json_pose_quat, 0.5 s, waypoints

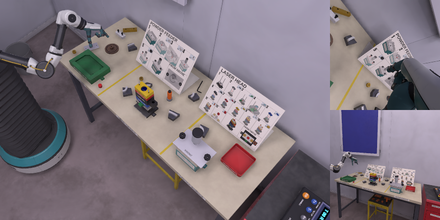R 470 -575 307, -10 -34 -93, 95 -31 1, 72, tips 15 -12 123, 15 106 124, 6 44 74, -10 40 66, -21 39 59. Base. Camera -413 -1565 1503, 47 29 -84, 52 -85 0
{"arm": {"position": [0.470, -0.575, 0.307], "rotation": [0.111, 0.796, 0.578, -0.144], "gripper": 0.072, "thumb": [0.015, -0.012, 0.123], "index": [0.015, 0.106, 0.124], "middle": [0.006, 0.044, 0.074], "ring": [-0.010, 0.040, 0.066], "little": [-0.021, 0.039, 0.059]}, "base": [0.000, 0.000, 0.000]}

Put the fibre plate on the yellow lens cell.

{"arm": {"position": [0.471, -0.577, 0.307], "rotation": [0.112, 0.793, 0.581, -0.146], "gripper": 0.070, "index": [0.016, 0.105, 0.123], "middle": [0.006, 0.044, 0.075], "little": [-0.022, 0.039, 0.059]}, "base": [0.017, 0.064, 0.000]}
